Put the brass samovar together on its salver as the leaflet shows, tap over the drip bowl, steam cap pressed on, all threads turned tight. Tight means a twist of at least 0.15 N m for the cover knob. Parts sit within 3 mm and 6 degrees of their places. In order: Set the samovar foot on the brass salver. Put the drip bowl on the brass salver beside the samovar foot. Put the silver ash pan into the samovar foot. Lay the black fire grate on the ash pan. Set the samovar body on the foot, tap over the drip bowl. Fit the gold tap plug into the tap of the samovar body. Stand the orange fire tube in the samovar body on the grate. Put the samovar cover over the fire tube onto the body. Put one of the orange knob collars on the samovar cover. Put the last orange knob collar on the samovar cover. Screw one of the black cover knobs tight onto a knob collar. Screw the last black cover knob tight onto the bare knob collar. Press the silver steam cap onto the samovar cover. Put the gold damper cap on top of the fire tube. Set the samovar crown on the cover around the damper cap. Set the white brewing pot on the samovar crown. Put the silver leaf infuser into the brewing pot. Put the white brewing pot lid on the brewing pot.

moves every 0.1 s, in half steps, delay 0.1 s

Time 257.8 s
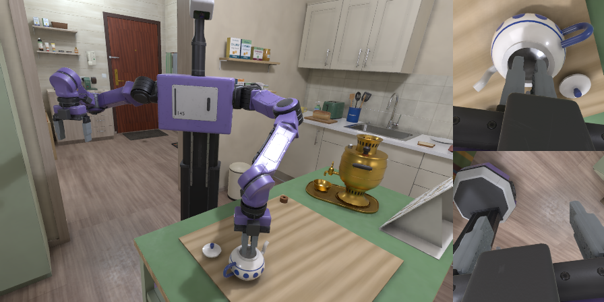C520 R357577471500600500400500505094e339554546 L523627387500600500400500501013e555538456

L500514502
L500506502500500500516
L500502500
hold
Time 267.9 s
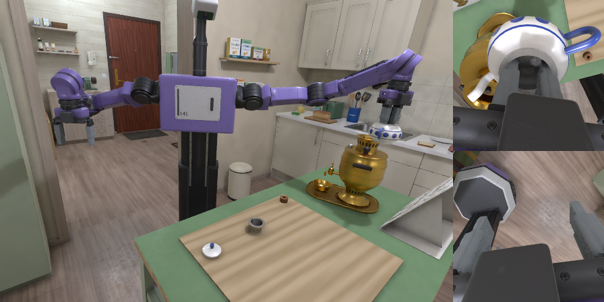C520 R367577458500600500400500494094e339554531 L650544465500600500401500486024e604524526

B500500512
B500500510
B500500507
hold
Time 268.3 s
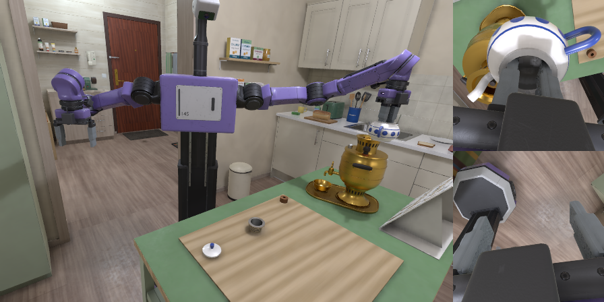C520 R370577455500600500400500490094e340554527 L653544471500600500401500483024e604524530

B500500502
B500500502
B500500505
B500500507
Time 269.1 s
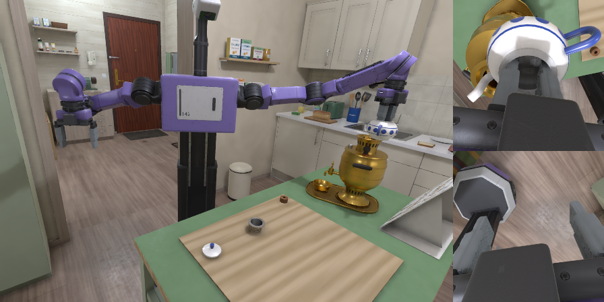C520 R373577451500600500401500487094e341554521 L656544478500600500402500479024e605524536

B500500517
B500500518
B500500518
B500500517
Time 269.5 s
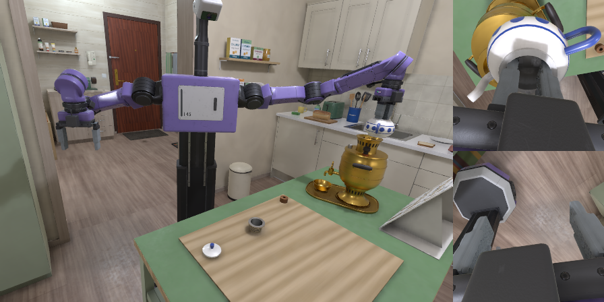C520 R378577447500600500402500482094e342554515 L659544488500600500403500475024e605524543

B500500516
B500500515
B500500514
B500500511
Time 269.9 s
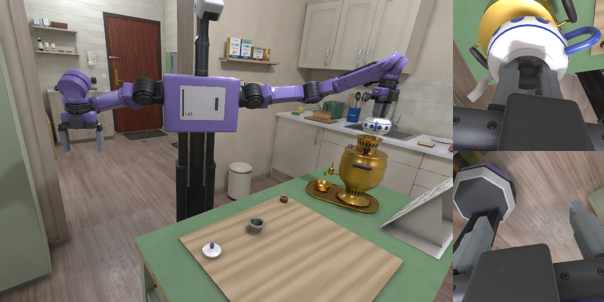C520 R382577443500600500403500477094e344554510 L661544496500600500405500470024e605524548

B500500509
B500500506
hold
B500500502
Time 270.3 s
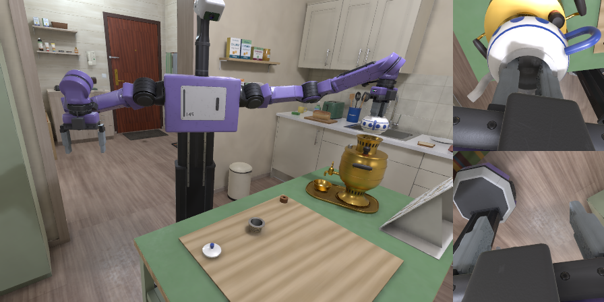C520 R385577441500600500403500475094e344554507 L662544501500600500405500468024e605524551

B500500502
B500500503
hold
hold
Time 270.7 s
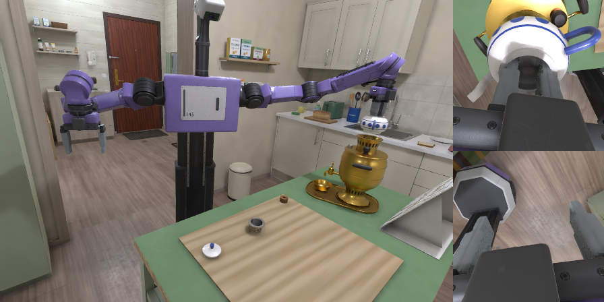C520 R385577440500600500403500475094e345554506 L662544502500600500405500467024e605524552

hold
L498500500
L500508504
L500518506
L501520508500498500500
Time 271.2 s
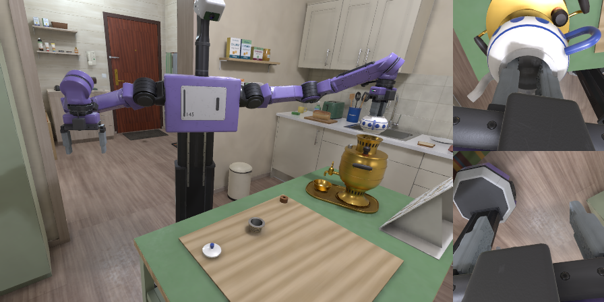C520 R385577440500600500403500474094e345554506 L662545502500600500405500467024e605525553

L502516506
L500508504
hold
hold
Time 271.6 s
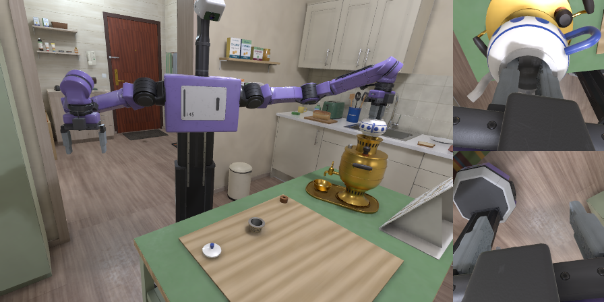C520 R386577440500600500403500475094e345554506 L663548503500600500406500467024e605526554

hold
hold
L502506502
L502516502498500500500
L500524502
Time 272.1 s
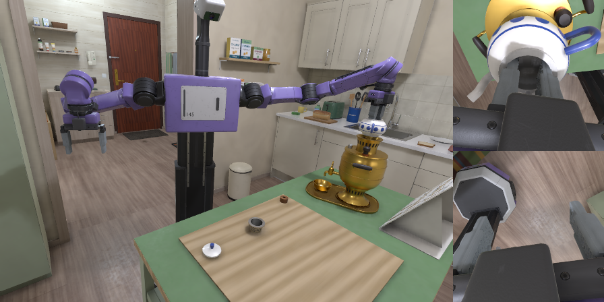C520 R385577440500600500403500475094e345554506 L663549503500600500406500467024e605527554

L500524502
L500518500
L500512500
hold
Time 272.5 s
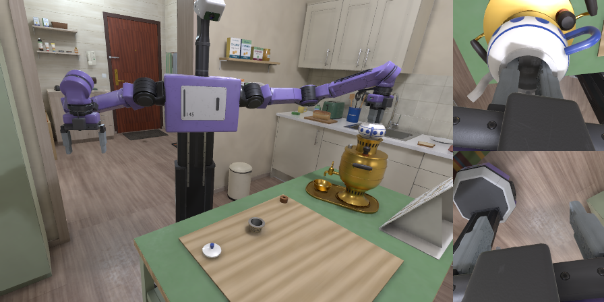C520 R385577440500600500403500475094e345554506 L663553503500600500406500467024e605529555

hold
hold
hold
L500502500500500500490
hold
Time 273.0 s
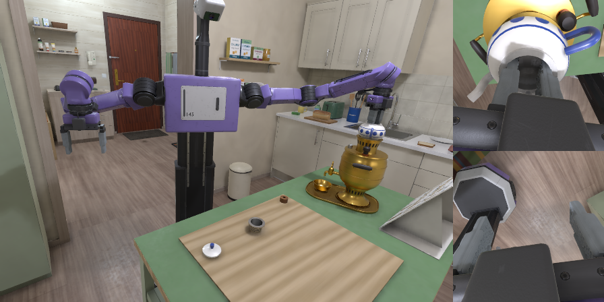C520 R385577440500600500403500475094e345554506 L663553503500600500406500467024e605529555

hold
hold
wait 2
L498482500
L498460500
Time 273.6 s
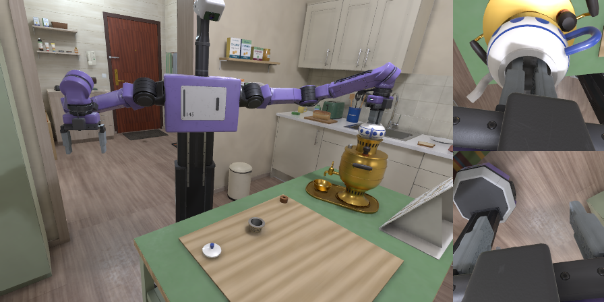C520 R385577440500600500403500475094e345554506 L663553503500600500406500467014e605529555

L494428494
L489410481
L475418454500502500500
L459446429
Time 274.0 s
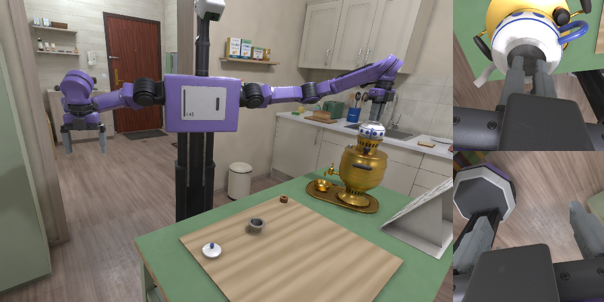C520 R385577440500600500403500475094e345554506 L662542502500600499406500467014e605522550

L445488406500504500500
L435520395500504500540
L428542393500506500540
L423552396500506500540
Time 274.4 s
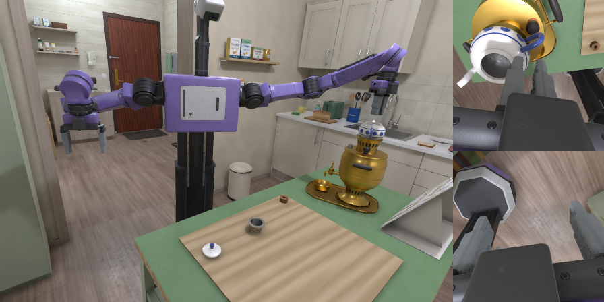C520 R385577440500600500403500475094e345554506 L652539486500600500405500469034e604518545

L419562402500506500533
L418570408
L416576414498504502500
L414578418498506502500
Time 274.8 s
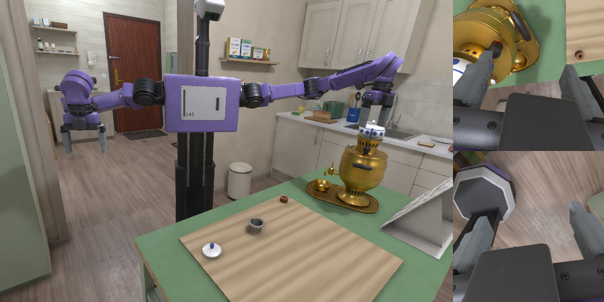C520 R385577440500600500403500475094e345554506 L639550470501600501404501471083e604518542

L411580421
L409580425498506500500
L405580429
L400578435498506500500
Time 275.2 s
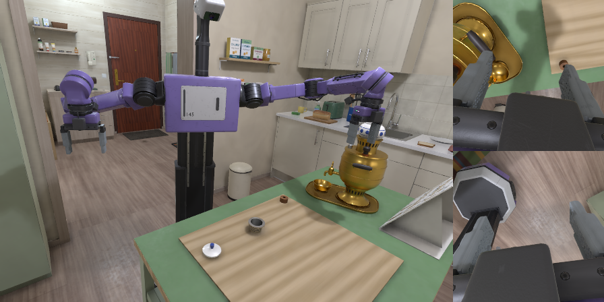C520 R385577440500600500403500475094e345554506 L623563456501600501403501474083e604518536

L398580439
L398578443498506502500e493504453
L396580446498506502500e492506449
L393580450498506502500e490508447
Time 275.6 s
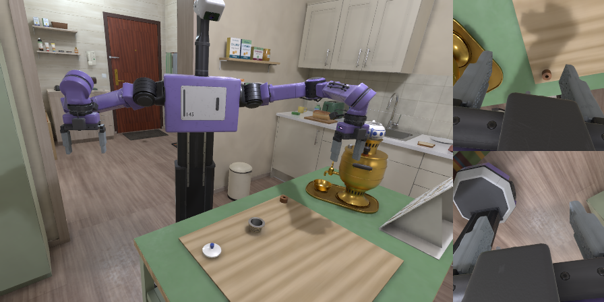C520 R385577440500600500403500475094e345554506 L606576446501600501403501477083e603518528

L389578454498506500500e488508447
L387578460
L384578464498506502500
L386578470
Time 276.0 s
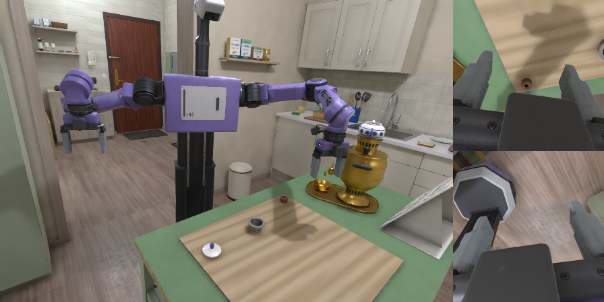C520 R385577440500600500403500475094e345554506 L587590438501600501402501480083e600519518

L386578474498506502500e475514436
L383578480e471518434
L381578485498506500500e469522436
L380578489e465522435
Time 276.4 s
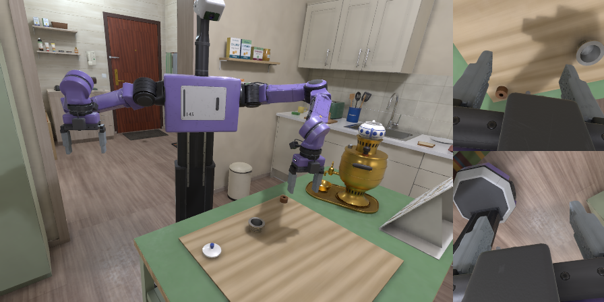C520 R385577440500600500403500475094e345554506 L568603434500600501402500482083e595522507

L380578495498506500500e459526433
L382578499500506502500e456526437
L393572504e458526445
L409566507e461526453
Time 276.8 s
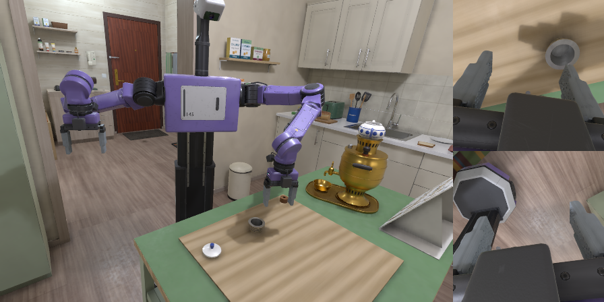C520 R385577440500600500403500475094e344554506 L548616434501600501401501486083e587526496

L435558507498502502500e470526466
L457550507e480526476
L480538503e489522487
L490526501
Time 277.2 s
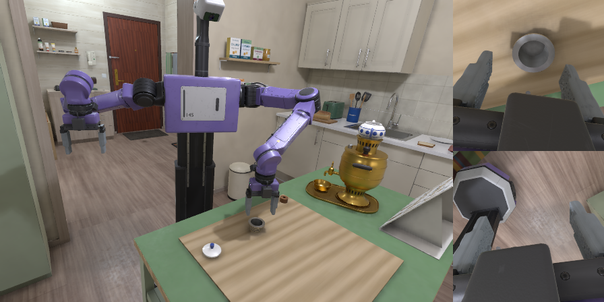C520 R385577440500600500403500475094e344554506 L537626435500600501401500487083e583530491

L496514500
hold
hold
hold
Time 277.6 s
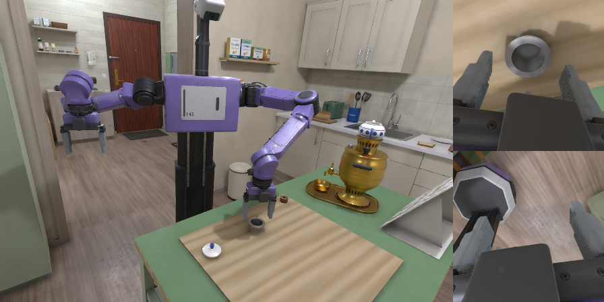C520 R385577440500600500403500475094e345554506 L536629435500600500401500487083e582531490

L502510502
L502520502
L502530502
L500532500
L498526500
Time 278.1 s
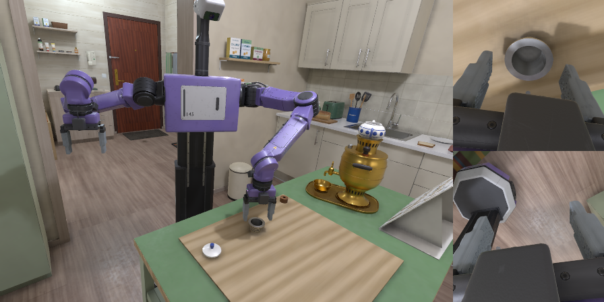C520 R385577440500600500403500475094e345554506 L536632435500600500401500487083e582533490

L500518500
hold
hold
hold
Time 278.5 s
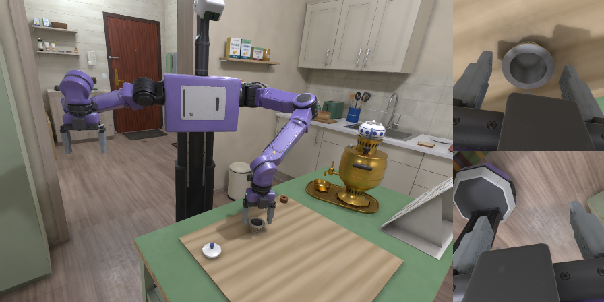C520 R385577440500600500403500475094e345554506 L536635435500600500401500487083e581534489

L500500500500500500460
L500500500500500500460
L500500500500500500474
hold
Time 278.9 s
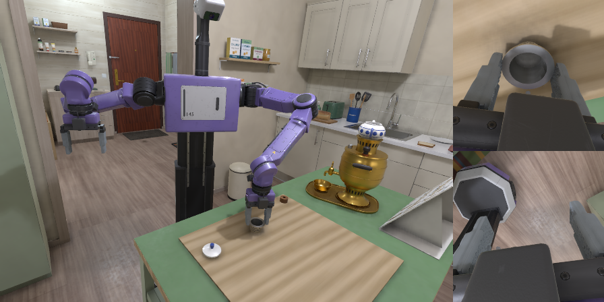C520 R385577440500600500403500475094e345554506 L536635435500600500401500487061e581534489

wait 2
L500498500
L500486500
L502466500e510486507
L514436501500498500500e521472520
L528412500500494500500
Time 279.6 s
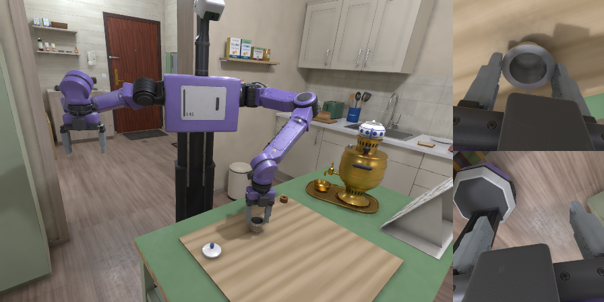C520 R385577440500600500403500475094e345554506 L537628435500600500401500486061e583532491

L544394499500486500500
L558388500500480500500e535440547
L566386501502476498500e534448551
L570386499502474498500
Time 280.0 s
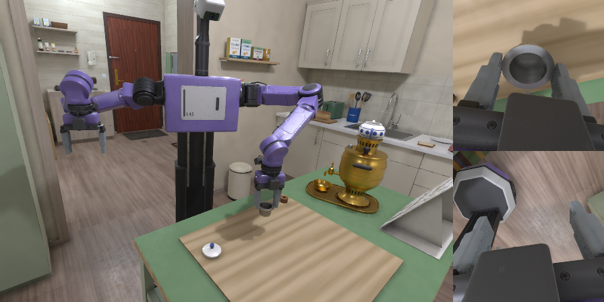C520 R385577440500600500403500475094e345554506 L545612435500600499403500477061e589522498

L570384499502474500500
L570384499502474500500
L570384499500474500500e519460547
L570386499500474500500e515464545
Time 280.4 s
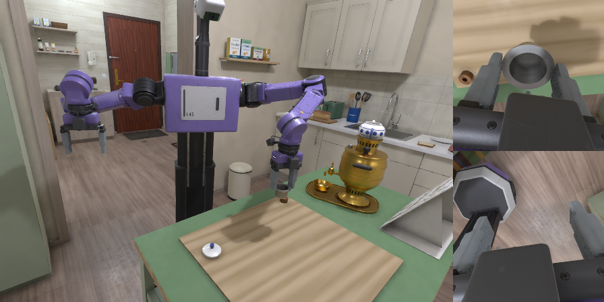C520 R385577440500600500403500475094e345554506 L559590435500600499408500461061e593514507

L570384499500474500500e511466541
L570384499502474500500e506464534
L570384499502474498500e500464526
L570384499502474498500e496464524
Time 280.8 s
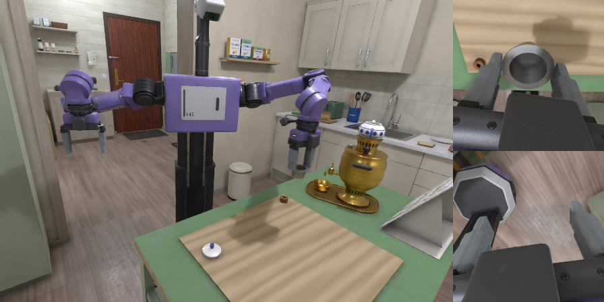C520 R385577440500600500403500475094e345554506 L569573434500600500414500449061e595509514

L570384499500474498500e495464520
L570384499500474500500e491464515
L570384499500474500500e487464509
L570388499502474500500e482464503
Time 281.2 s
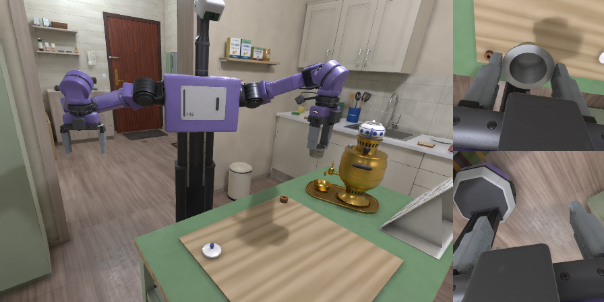C520 R385577440500600500403500475094e345554506 L581553434500600500423500436061e594503517

L562396498502478500500
L554410500500482498500
L538432499
L526456500
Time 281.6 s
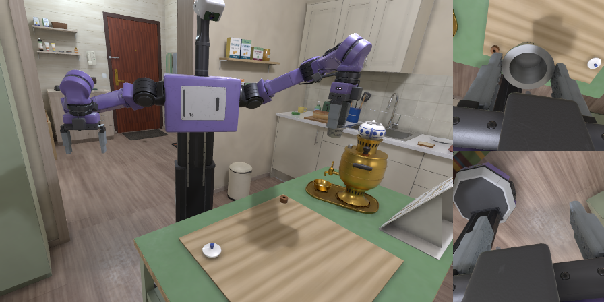C520 R385577440500600500403500475094e345554506 L591537434500600500431500428061e590497517

L514478501500498500500
hold
hold
hold
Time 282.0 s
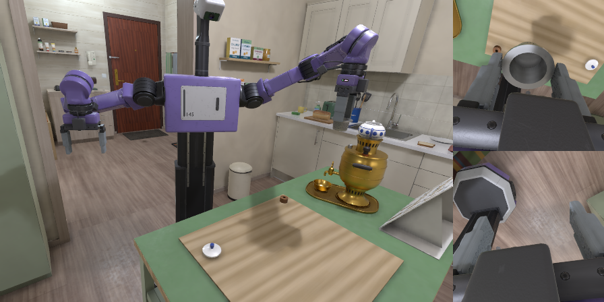C520 R385577440500600500403500475094e345554506 L592534434500600500431500427061e590496516

hold
B500500498
B500500493
B500500484
B500500473
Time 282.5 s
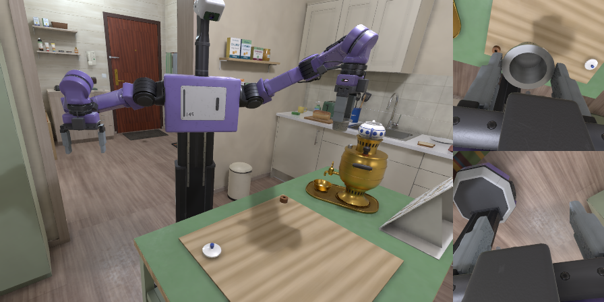C520 R384577442500600500403500476094e344554509 L591534432500600500430500429061e589496514

L496498498 B500500464
R496500502 B500500456
L496498498 B500500449
R498500502 B500500441
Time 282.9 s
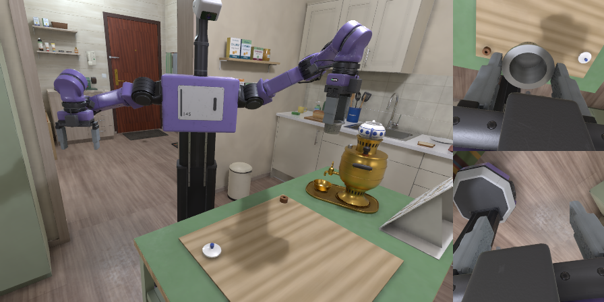C520 R372577453500600500401500488094e340554524 L576534418500600500422500437061e584496500

B500500434
L498500500 B500500429
R498500502 B500500424
L496500500500502500500 B500500420
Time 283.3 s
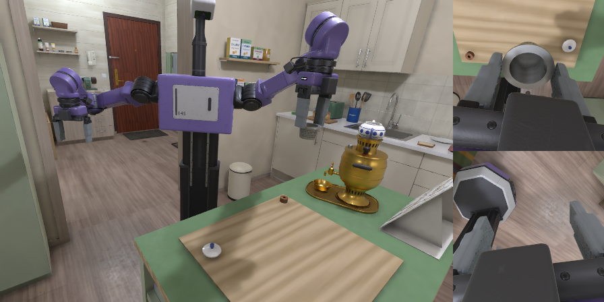C520 R355577474500600500400500508094e339554550 L549534399500600500411500454061e573496478

B500500416
B500500414
L500498500 B500500413
B500500413
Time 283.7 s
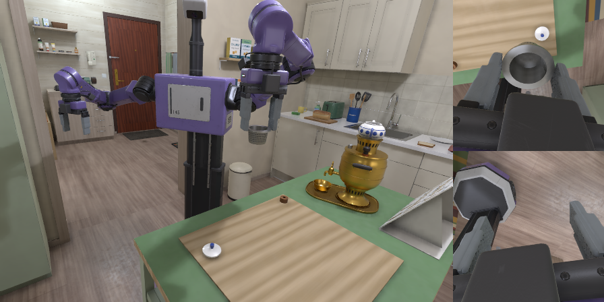C520 R341577504500600500405500532094e344554581 L511534384500600500403500478061e553496454

B500500413
B500500414
B500500417
B500500421
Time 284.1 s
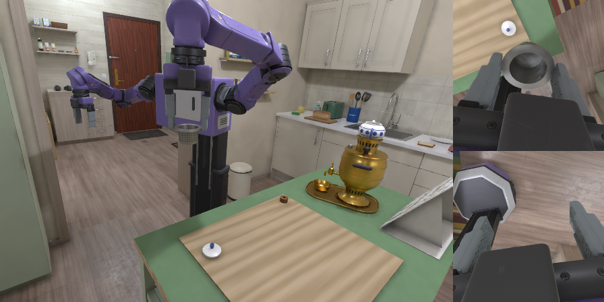C520 R335577535500600500415500553094e356554610 L471534379500600500400500502061e529496437

B500500425
L502500500 B501500430
B501500436
B500500444
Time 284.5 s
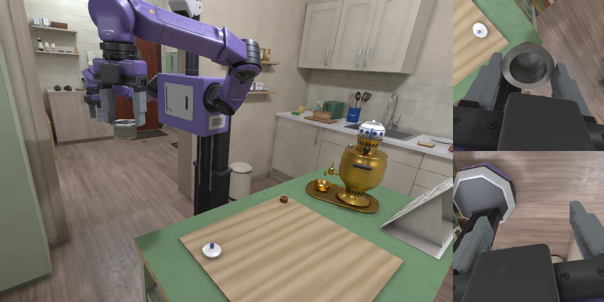C520 R336577562500600500428500569094e372554631 L438534382500600500402500521061e506496427

R500500498 L502500498 B500500452
B500500461
B500500469
L504500498 B499500478
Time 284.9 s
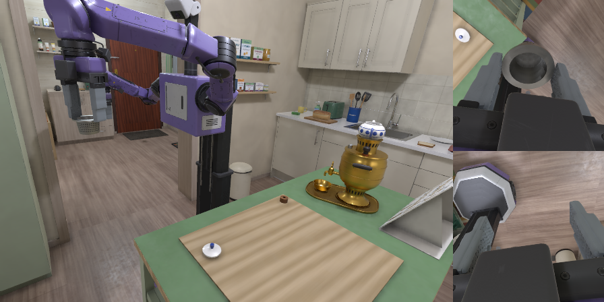C520 R339577578500600500437500577094e382554642 L418534387500600500406500533061e492496423

R500500498 L504500498500498500500 B500500487
R500500496 B498500496
B490500500
B477500501
